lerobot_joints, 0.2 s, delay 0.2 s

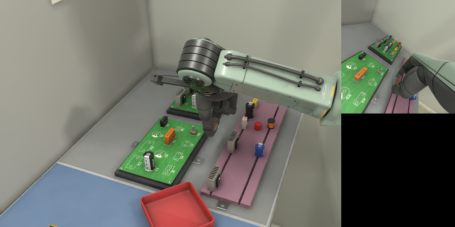R joints -15 5 100 -39 -108 90, 503 -17 81, 0 -1 -100, 6 -100 1, 12, tips 19 34 148, 21 78 150, 8 54 76, -14 51 67. Torso joints 729. Base. Camera 217 639 603, 43 -71 -56, -87 -48 -7
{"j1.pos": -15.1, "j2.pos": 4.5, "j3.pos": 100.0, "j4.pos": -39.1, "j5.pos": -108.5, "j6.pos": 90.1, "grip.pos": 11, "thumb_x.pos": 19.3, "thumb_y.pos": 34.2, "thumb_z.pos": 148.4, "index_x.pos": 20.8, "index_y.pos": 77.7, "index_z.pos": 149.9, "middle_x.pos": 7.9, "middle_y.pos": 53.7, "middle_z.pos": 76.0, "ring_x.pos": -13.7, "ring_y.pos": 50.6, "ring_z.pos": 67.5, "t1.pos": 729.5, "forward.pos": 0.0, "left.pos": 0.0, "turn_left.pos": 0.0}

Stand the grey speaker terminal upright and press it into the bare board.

{"j1.pos": -24.6, "j2.pos": 15.3, "j3.pos": 85.7, "j4.pos": -37.0, "j5.pos": -111.3, "j6.pos": 100.3, "grip.pos": 0, "thumb_x.pos": 20.4, "thumb_y.pos": 47.0, "thumb_z.pos": 145.5, "index_x.pos": 22.5, "index_y.pos": 65.8, "index_z.pos": 146.5, "middle_x.pos": 7.8, "middle_y.pos": 53.8, "middle_z.pos": 75.9, "ring_x.pos": -13.7, "ring_y.pos": 50.2, "ring_z.pos": 68.3, "t1.pos": 729.5, "forward.pos": 0.0, "left.pos": 0.0, "turn_left.pos": 0.0}
